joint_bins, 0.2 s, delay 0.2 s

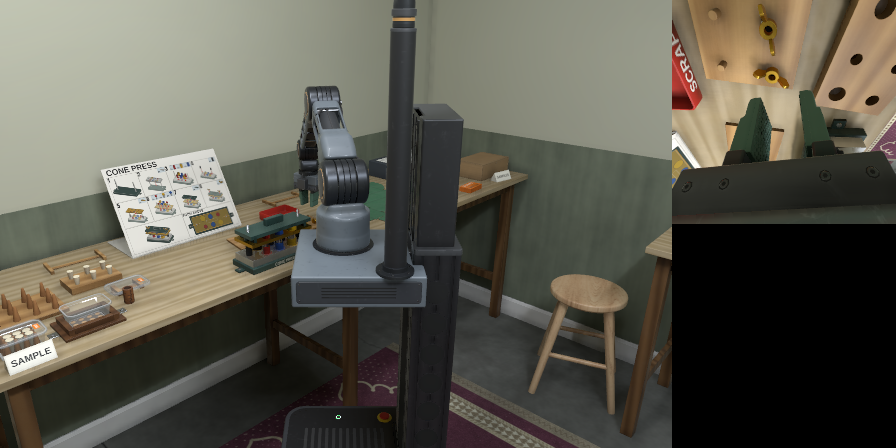R joints 77 54 77 0 49 43, 180 -537 106, 0 0 -100, -86 52 0, 30. Torso joints 547. Base. Camera 59 1339 733, 1 -93 -35, -100 -1 -1

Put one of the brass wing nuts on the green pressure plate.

130 139 114 128 131 125 81 128 128 128 128
